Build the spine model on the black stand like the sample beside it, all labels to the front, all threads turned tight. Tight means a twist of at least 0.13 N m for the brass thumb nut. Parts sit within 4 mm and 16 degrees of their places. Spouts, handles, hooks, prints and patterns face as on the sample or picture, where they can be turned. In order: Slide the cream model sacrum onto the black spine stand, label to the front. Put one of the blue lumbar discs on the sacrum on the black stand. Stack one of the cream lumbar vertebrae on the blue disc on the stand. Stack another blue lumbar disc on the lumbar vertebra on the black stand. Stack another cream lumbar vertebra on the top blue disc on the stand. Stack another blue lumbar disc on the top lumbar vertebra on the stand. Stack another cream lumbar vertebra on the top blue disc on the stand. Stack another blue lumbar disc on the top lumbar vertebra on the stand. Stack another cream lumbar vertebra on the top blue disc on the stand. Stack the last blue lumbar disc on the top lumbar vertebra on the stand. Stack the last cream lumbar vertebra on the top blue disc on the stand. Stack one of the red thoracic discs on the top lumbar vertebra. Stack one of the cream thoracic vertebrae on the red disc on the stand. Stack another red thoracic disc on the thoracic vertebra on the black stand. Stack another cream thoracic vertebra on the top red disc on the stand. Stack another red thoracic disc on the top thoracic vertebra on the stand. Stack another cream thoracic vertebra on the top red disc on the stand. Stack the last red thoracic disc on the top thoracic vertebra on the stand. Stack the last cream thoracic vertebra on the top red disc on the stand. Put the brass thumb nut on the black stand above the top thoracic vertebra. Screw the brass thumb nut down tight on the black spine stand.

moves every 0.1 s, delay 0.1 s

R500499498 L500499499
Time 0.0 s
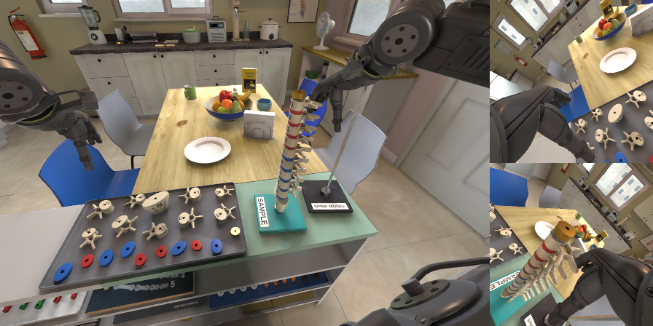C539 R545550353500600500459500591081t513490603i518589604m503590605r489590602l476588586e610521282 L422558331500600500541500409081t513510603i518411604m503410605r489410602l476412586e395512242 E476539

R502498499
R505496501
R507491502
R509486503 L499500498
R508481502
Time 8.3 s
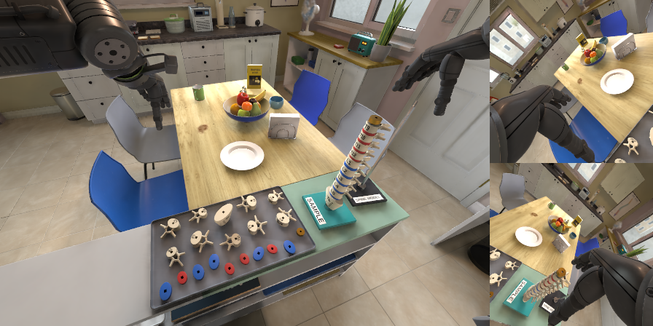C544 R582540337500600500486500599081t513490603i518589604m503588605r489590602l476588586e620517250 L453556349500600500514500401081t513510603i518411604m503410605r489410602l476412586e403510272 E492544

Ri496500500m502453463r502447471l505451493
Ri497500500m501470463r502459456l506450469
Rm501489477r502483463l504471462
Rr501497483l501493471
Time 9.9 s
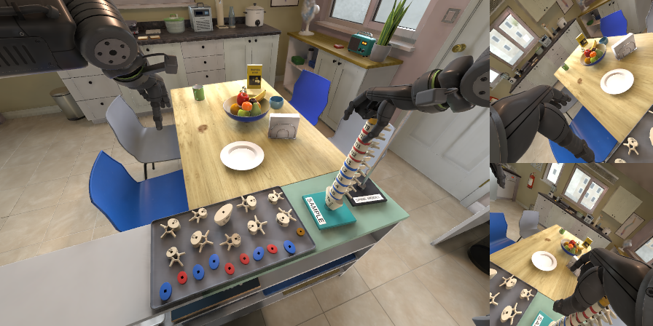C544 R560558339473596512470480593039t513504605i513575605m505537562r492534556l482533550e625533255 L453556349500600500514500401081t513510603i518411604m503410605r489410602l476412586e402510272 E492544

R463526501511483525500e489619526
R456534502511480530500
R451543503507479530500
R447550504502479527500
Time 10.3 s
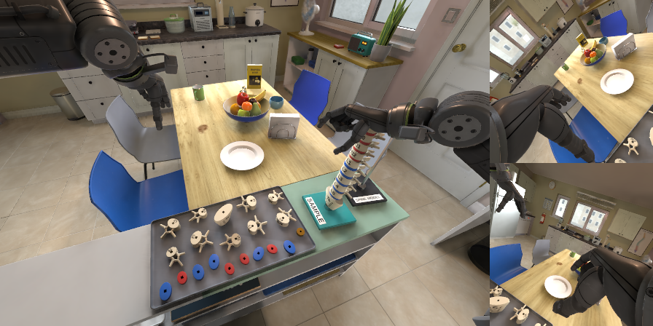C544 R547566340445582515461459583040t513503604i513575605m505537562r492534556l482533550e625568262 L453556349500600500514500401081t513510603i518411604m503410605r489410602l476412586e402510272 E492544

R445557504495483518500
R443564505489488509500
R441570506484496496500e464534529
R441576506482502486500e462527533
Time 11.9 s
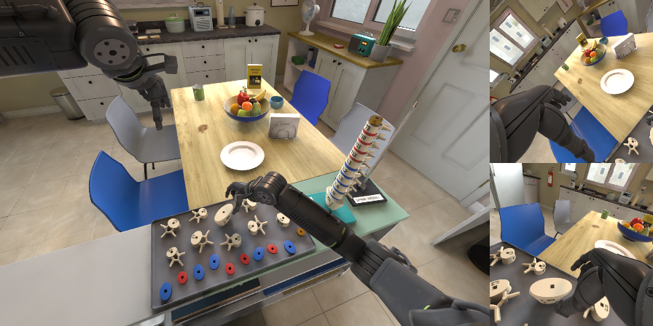C544 R489638345460590484462500593040t513503604i513575605m505537562r492534556l482533550e574612284 L453556349500600500514500401081t513510603i518411604m503410605r489410602l476412586e403510272 E492544

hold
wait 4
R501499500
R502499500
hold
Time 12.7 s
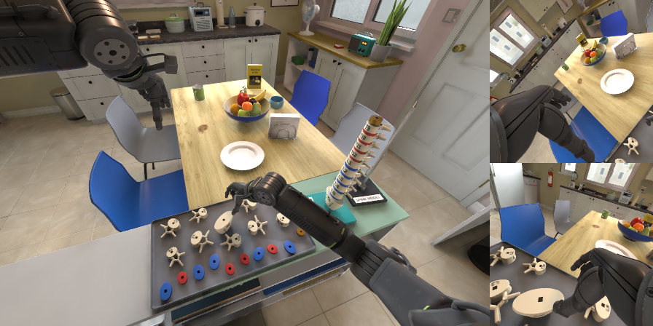C544 R488639345460590484462500593040t513503604i513575605m505537562r492534556l482533550e574612284 L453556349500600500514500401081t513510603i518411604m503410605r489410602l476412586e403510272 E492544

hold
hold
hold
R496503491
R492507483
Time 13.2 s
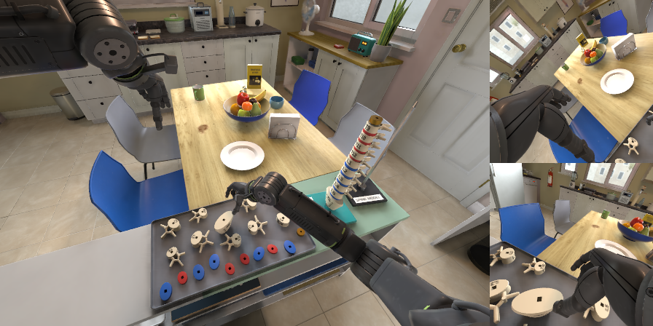C544 R489639345460590484463500593040t513503604i513575605m505537562r492534556l482533550e574612284 L453556349500600500514500401081t513510603i518411604m503410605r489410602l476412586e403510272 E492544

R487512475500499501500
R486515472
R489519476
R493521484
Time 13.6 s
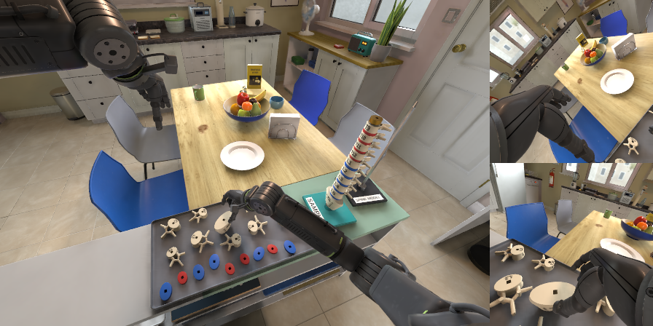C544 R485642338459590483462500592040t513503604i513575605m505537562r492534556l482533550e573615281 L453556349500600500514500401081t513510603i518411604m503410605r489410602l476412586e403510272 E492544

R497520492
R499517496t500502500i500496500
R500512498t500504500i500494500
Rt500504500i500494500
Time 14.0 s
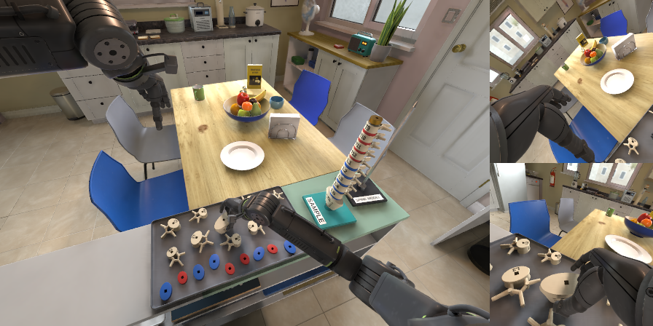C544 R484649335459590483462500592038t513504604i513573605m505537562r492534556l482533550e573617278 L453556349500600500514500401081t513510603i518411604m503410605r489410602l476412586e403510272 E492544

R500503499t500504500i500494500
Rt500504500i500495500
Rt500504500i500495500
Rt500504500i500495500
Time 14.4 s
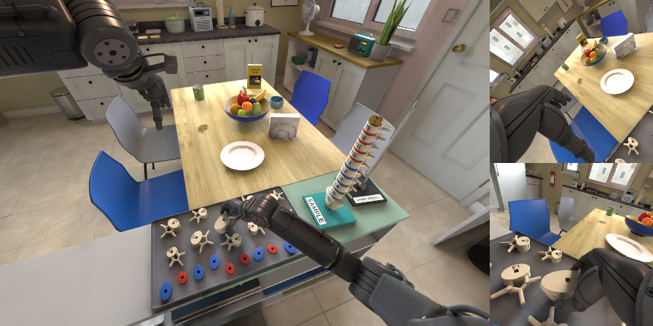C544 R484650335459590483462500592030t513509604i513566605m505537562r492534556l482533550e572618277 L453556349500600500514500401081t513510603i518411604m503410605r489410602l476412586e403510272 E492544

Rt500504500i500495500
Rt500504500
hold
Rt501512499i501489498m500500498r500500498l501500499
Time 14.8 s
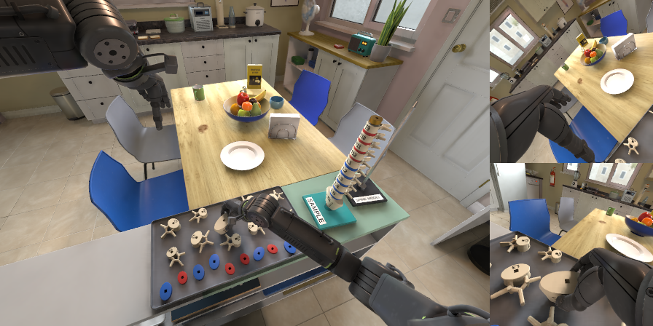C544 R484650335459590483462500592026t513511605i513563605m505536562r492534556l482533550e572618277 L453556349500600500514500401081t513510603i518411604m503410605r489410602l476412586e403510272 E492544

R501497499t501520496i502481495m500500497l501500498
R501489499500503500500t501522495i502479494r500500497
R502477501500506500500t501523494i502478493m500500497l500500498
R506461505499512500500i503477494r500500498l500500498
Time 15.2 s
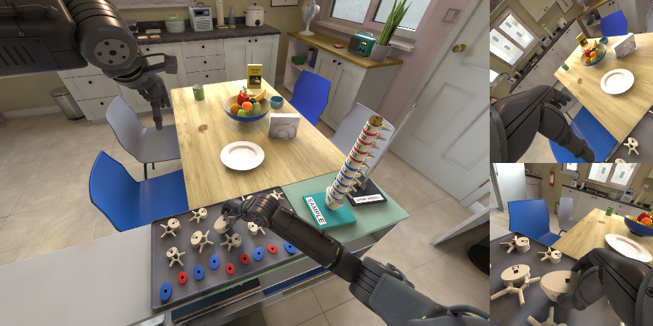C544 R484649335459590484463500593022t513514604i513561605m505537559r492534553l482533548e572617277 L453556349500600500514500401081t513510603i518411604m503410605r489410602l476412586e403510272 E492544

R513448512499517501500m500500497r500500498
R522436521498519502500t501522495r500500498l501500498e503489516
R530430528497517504500e513478527
R538427533496514505500i502477493m501500498r500500498l500500498e529461539
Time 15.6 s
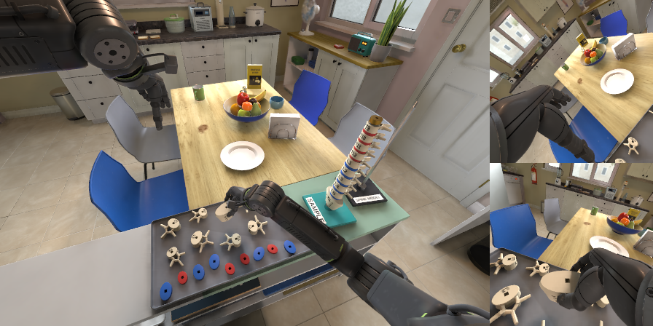C544 R488633339456589490479501598022t513514604i514561606m505537556r492534551l483533546e572617279 L453556349500600500514500401081t513510603i518411604m503410605r489410602l476412586e403510272 E492544

R543427535495511506500e543445543
R547429536496510506500e551432541
R550431536497509506500m500501498r500501498l500501499e551429532
R553435535498510504500e546432522
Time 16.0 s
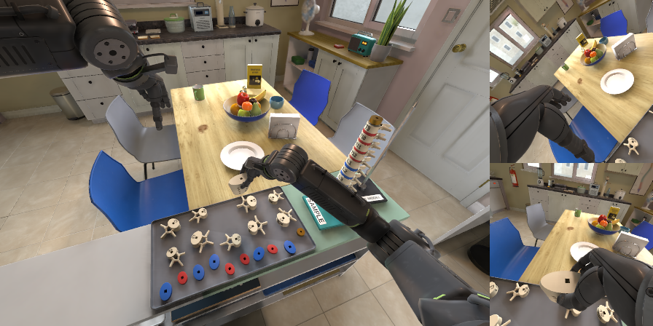C544 R500611351449586492492505600022t512514604i513561605m506537554r492533549l482533544e583602291 L453556349500600500514500401081t513510603i518411604m503410605r489410602l476412586e403510271 E492544

R556437534499510502500e540437513
R558440532500511501500e533444506
R559442531500511500500e528449502
R561445529501511499500t502523495r499501499l500501499e525453498
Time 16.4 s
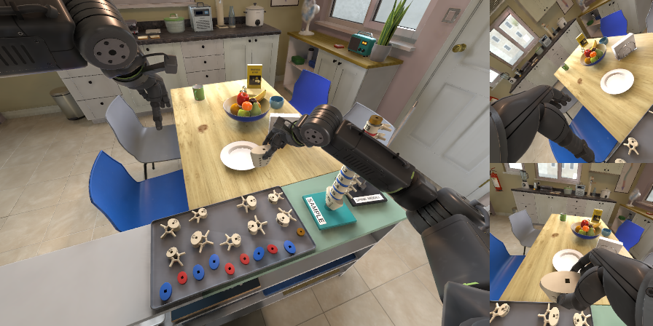C544 R518591362446584497502506600022t512514604i513561605m506538553r492534548l482534543e597582296 L453556349500600500514500401081t513510603i518411604m503410605r489410602l476412586e403510271 E492544

R563447527501511498500e524453495
R565449525501511497500e521458493
R567450523501511497500e519459491
R569452521501510497500e517463489
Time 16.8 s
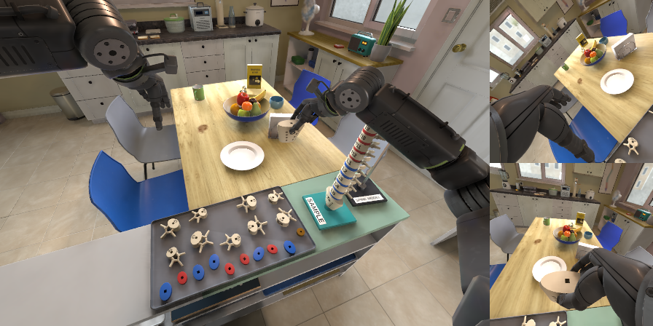C544 R538575371448585503514505599022t512514604i513561605m506538553r491535547l482535543e605567295 L453556349500600500514500401081t513510603i518411604m503410605r489410602l476412586e403510271 E492544

R571454518501510496500e514465490
R573457515501509496500e514468488
R575460512501509496500e510472488
R576462509501508496500e510473487
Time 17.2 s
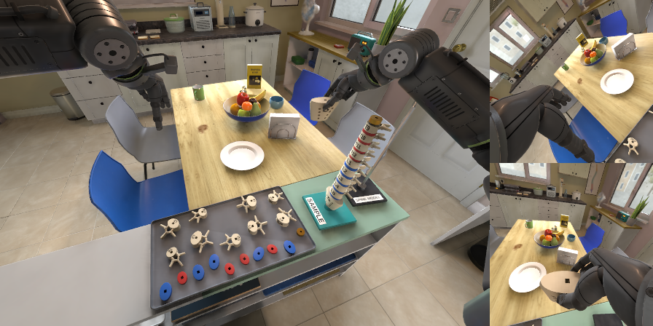C544 R560561378452587509525504597022t512514604i513561605m506538553r491535547l482535543e610555291 L453556349500600500514500401081t513510603i518411604m503410605r489410602l476412586e402510271 E492544

R578465506501508496500e508476489
R580467503501507497500e507479488
R581471500501506497500e505480491
R582475497
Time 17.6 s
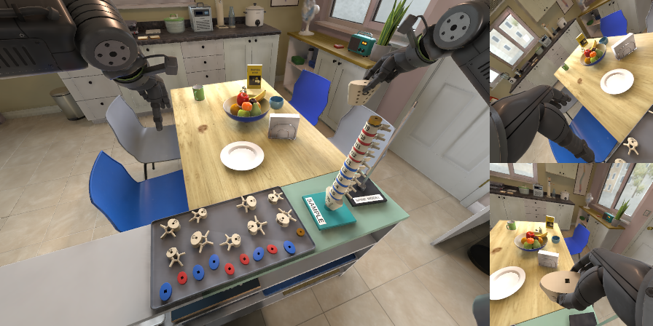C544 R585551381456589513532502595022t512514605i513561605m506538553r491535547l482535543e613548287 L453556349500600500514500401081t513510603i518411604m503410605r489410602l476412586e402510271 E492544

R580480494501503498500e502483494
R574487492501501498500
R565494492
R551501494500499499500
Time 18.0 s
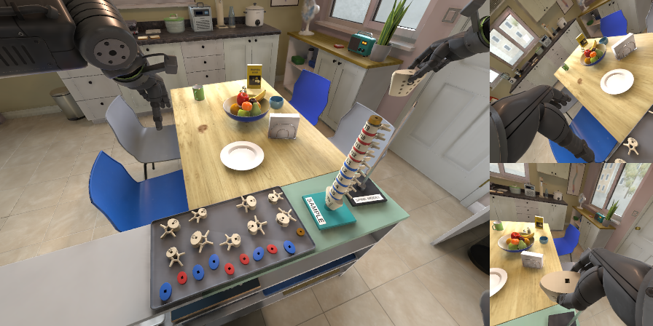C544 R610545380457589515535501594022t512514605i513561605m506538553r491535547l482535543e614542285 L453556349500600500514500401081t513510603i518411604m503410605r489410602l476412586e402510271 E492544

R537506497500498499500
R522506499
R511504500
hold
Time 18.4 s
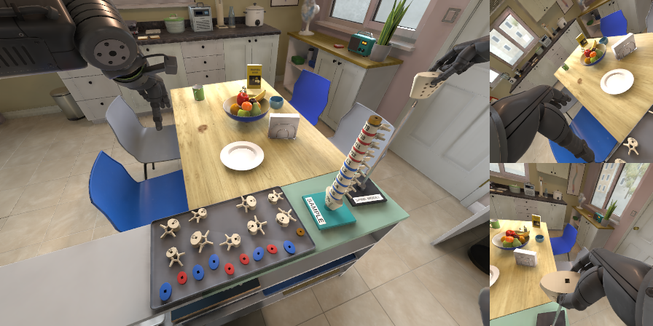C544 R623546379457589514533501594022t512514605i513561605m506538553r491535547l482535543e613541286 L453556349500600500514500401081t513510603i518411604m503410605r489410602l476412586e402510271 E492544

hold
R499499498
hold
hold
hold
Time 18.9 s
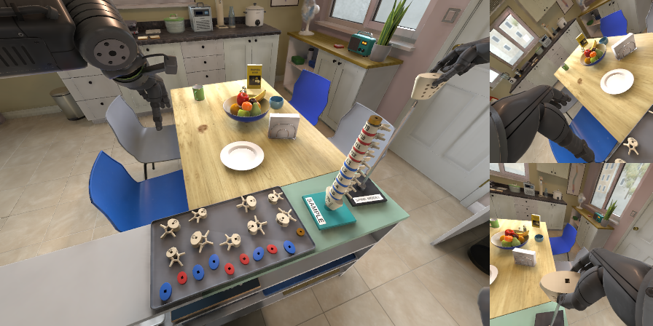C544 R623547379458589514533501594022t512514605i513561605m506538553r491535547l482535543e612541287 L453556349500600500514500401081t513510603i518411604m503410605r489410602l476412586e402510271 E492544

hold
R497498498
R496498497
hold
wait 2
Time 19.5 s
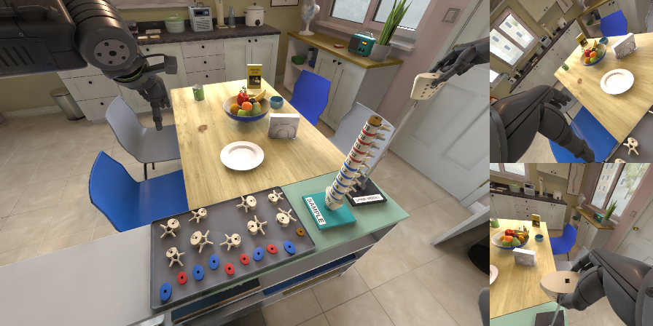C544 R623547379458589514533501594022t512514605i513561605m506538553r491535547l482535543e613541286 L453556349500600500514500401081t513510603i518411604m503410605r489410602l476412586e402510271 E492544

hold
R499499499500498500500
R499501499500494501500
R499503498501493501500
R499505498501494501500
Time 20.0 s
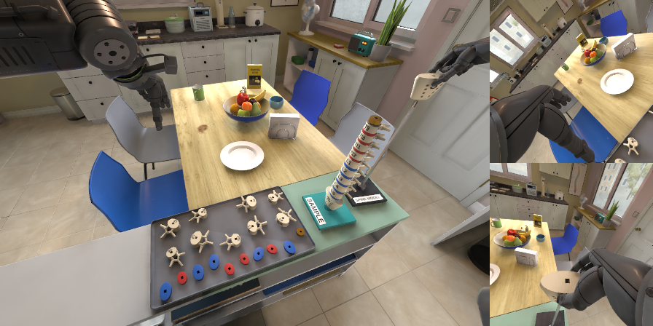C544 R623547379457589513530501595022t512514605i513561605m506538553r491535547l482535543e612541287 L453556349500600500514500401081t513510603i518411604m503410605r489410602l476412586e402510271 E492544

R500506498
R500506498
R499506498
R498506498
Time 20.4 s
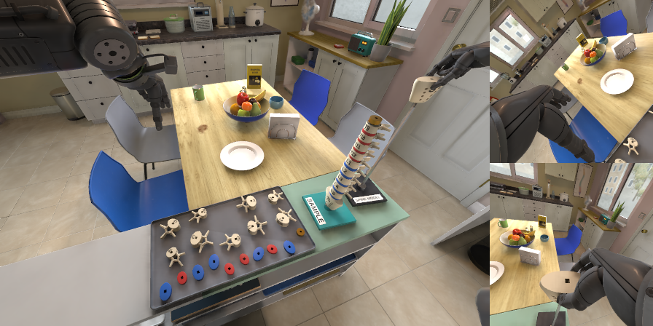C544 R623549379456589512527500596022t512514605i513561605m506538553r491535547l482535543e612541287 L453556349500600500514500401081t513510603i518411604m503410605r489410602l476412586e402510271 E492544

R498506498
R498506498
R499506498
R499506498
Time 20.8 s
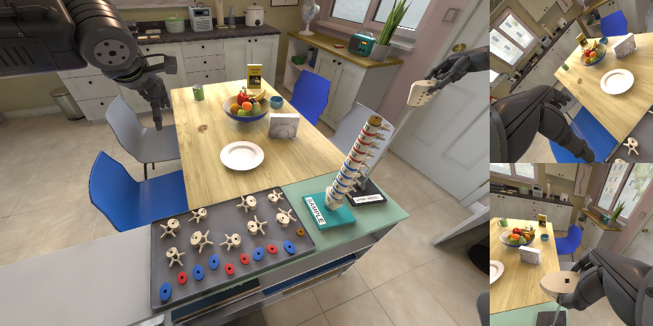C544 R623552379456589512527500596022t512514605i513561605m506538553r491535547l482535543e613543286 L453556349500600500514500401081t513510603i518411604m503410605r489410602l476412586e402510271 E492544

R499506498
R499506498
R499506498
R499506498
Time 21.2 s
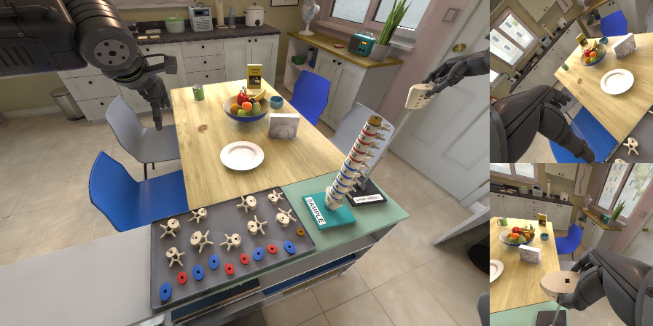C544 R623554379456589512527500596022t512514605i513561605m506538553r491535547l482535543e614544286 L453556349500600500514500401081t513510603i518411604m503410605r489410602l476412586e402510271 E492544

R498505498
hold
hold
hold
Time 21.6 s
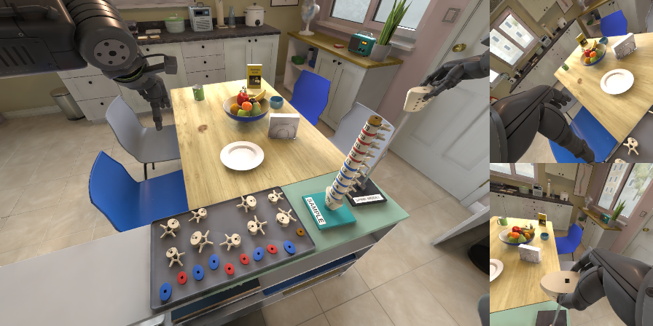C544 R623556379456589512526500596022t512514605i513561605m506538553r491535547l482535543e614545285 L453556349500600500514500401081t513510603i518411604m503410605r489410602l476412586e402510271 E492544

hold
R499512498
R499527498
R499547498
R499561498t503523495r500501500
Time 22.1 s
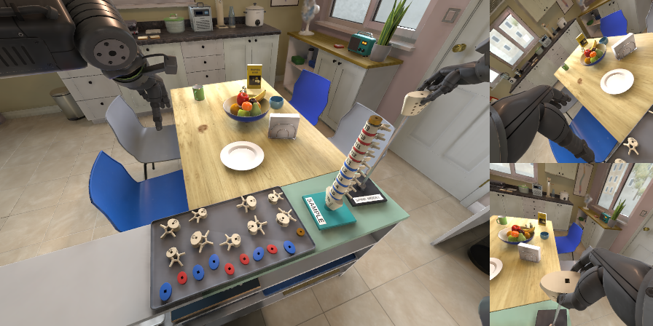C544 R623561379456589512527500596022t512514605i513561605m506538553r491535547l482535543e615547284 L453556349500600500514500401081t513510603i518411604m503410605r489410602l476412586e402510271 E492544

R499570498e510521486
R498573498
R498574497
R498575497
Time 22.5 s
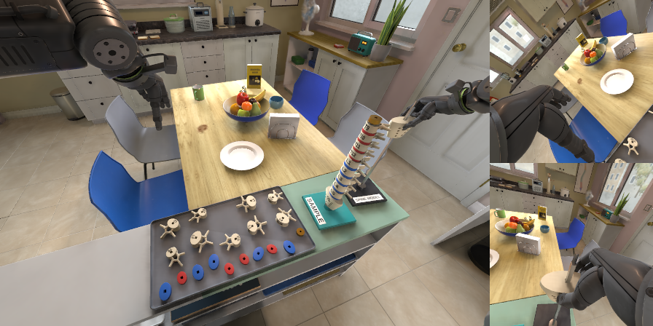C544 R623583379456589512526500596022t513514605i513561605m506538553r491536547l482535543e618553279 L453556349500600500514500401081t513510603i518411604m503410605r489410602l476412586e402510271 E492544

R498575497
R499576498
R498576498
R498575498
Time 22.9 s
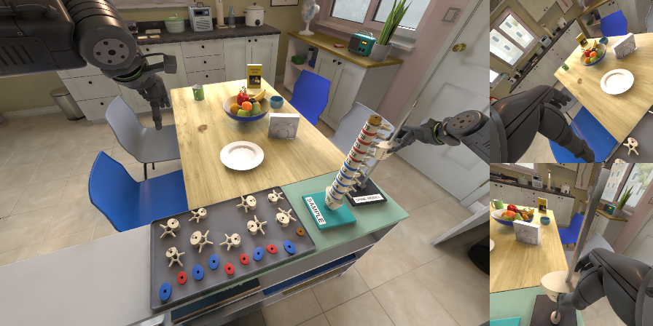C544 R623606379455589512526500596022t513514605i513561605m506538553r491536547l482535543e618560278 L453556349500600500514500401081t513510603i518411604m503410605r489410602l476412586e402510271 E492544

R498572498
R499567498
R498556498
R498545498
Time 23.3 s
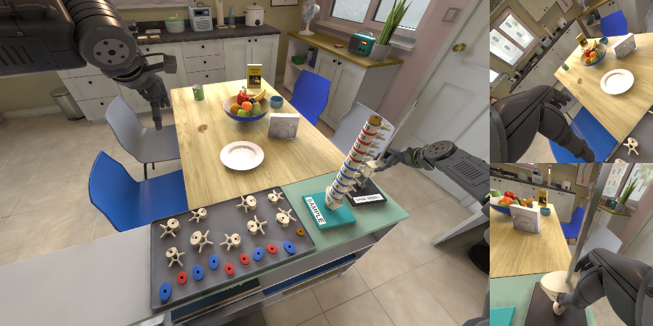C544 R623629379455589512526500596022t513514605i513561605m506538553r491536547l482535543e614570282 L453556349500600500514500401081t513510603i518411604m503410605r489410602l476412586e402510271 E492544

R498533498
R498523498t502517496i502482495
R498514498t500506499i500494499
R498507498t500499500i500501500
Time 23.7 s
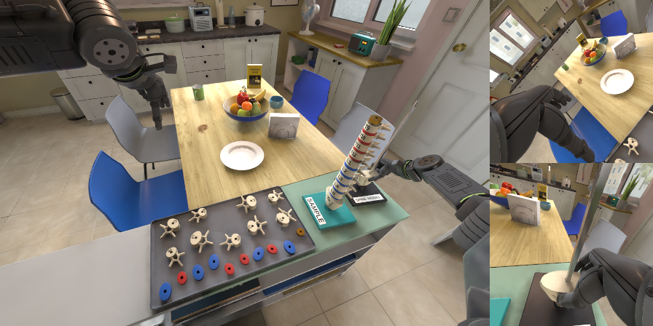C544 R623640379456589512527500596022t513515605i513561605m506538553r491536547l482535543e609577286 L453556349500600500514500401081t513510603i518411604m503410605r489410602l476412586e402510271 E492544

Rt500498500
Rt500498500i500501500
Rt500498500i500501500
Rt500495500i500505500m500500501r500499501l500499501
Rt500496500i500506500m500499505r500498503
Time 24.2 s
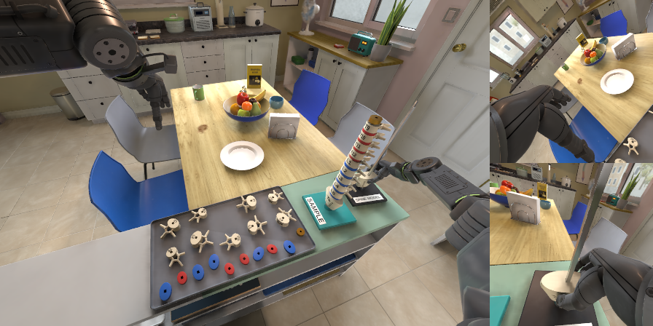C544 R623642379456589512527500596026t512512605i513565606m506538553r491536547l482535543e607579287 L453556349500600500514500401081t513510603i518411604m503410605r489410602l476412586e402510271 E492544

Rt500498500i500504500m500500505r500498505l500498504
R499497499m500500505
R500489499500501500500m500500505l501499505
R501482498500503500500t500502500i500498500m500499504r500500504l501500504e512485492
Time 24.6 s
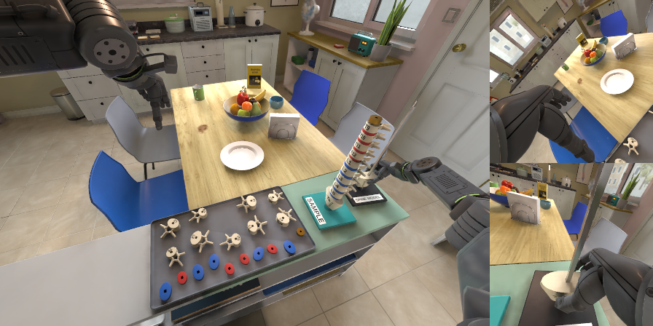C544 R623642379456589512527500596032t512509605i513570606m506537558r491534551l481533546e607579287 L453556349500600500514500401081t513510603i518411604m503410605r489410602l476412586e402510271 E492544

R502480494499506499500t500506500i500495500e519481485
R502485490499508500500t500501500i500499500e520481482
R501490488499510500500e518484480
R501493487499510501500
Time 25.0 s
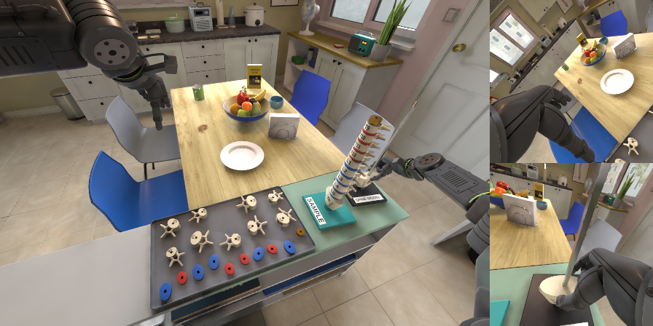C544 R624637378457589513531501595027t512512605i513567606m506536562r492534555l482533550e613574283 L453556349500600500514500401081t513510603i518411604m503410605r489410602l476412586e402510271 E492544

R501493487499510500500
R501493484498510501500
R500491466496507502500
R497489446493503503500
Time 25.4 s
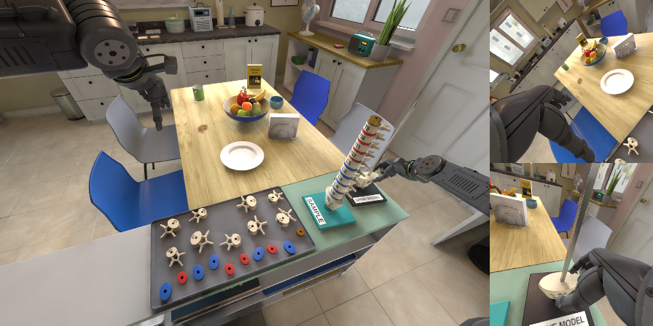C544 R625635374458589517542502591029t512510605i512568606m506536562r491534555l482533550e618569277 L453556349500600500514500401081t513510603i518411604m503410605r489410602l476412586e402510272 E492544

R488490429491494504500
R476493422490485505500
R462498423492478504500
R450501429495475502500
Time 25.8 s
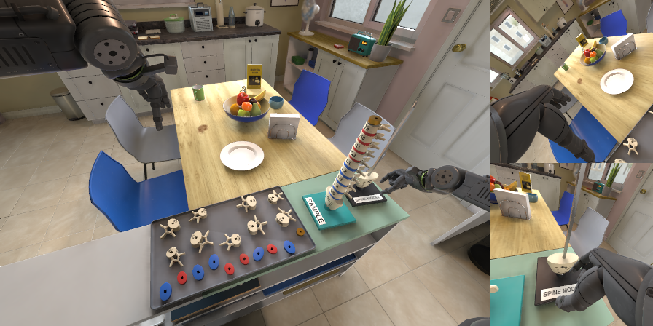C544 R622633356455589509540510591029t512510605i512568606m506536562r491534555l482533550e625560263 L453556349500600500514500401081t513510603i518411604m503410605r489410602l476412586e402510272 E492544

R439504437498473501500
R431506444500472500500
R424508452502473500500
R420510459503473500500
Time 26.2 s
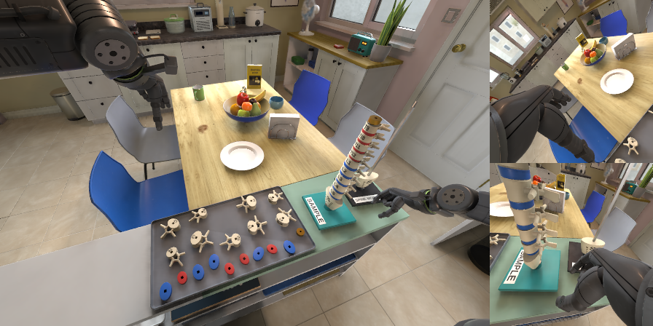C544 R605634335454589494514514598029t512510605i512568606m506536562r491534555l482533550e628552252 L453556349500600500514500401081t513510603i518411604m503410605r489410602l476412586e402511272 E492544

R417511466504474500500
R414511471505475501500
R412512476505477501500
R411512480506478502500
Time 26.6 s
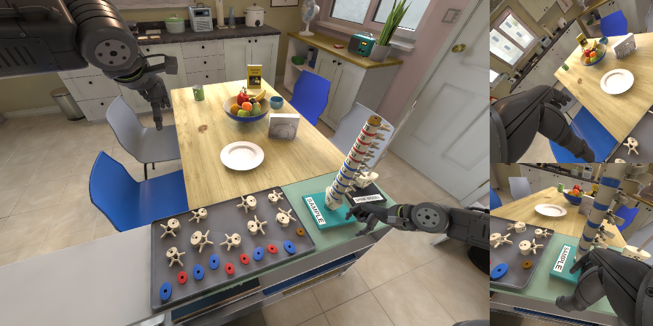C544 R581638323458589485487510599029t512510605i512568606m506536562r491534555l482533550e628552253 L453556349500600500514500401081t513510603i518411604m503410605r489410602l476412586e402511272 E492544

R411512484506480502500
R411513487506480502500e485542537
R412513491505482502500
R414513495504483502500
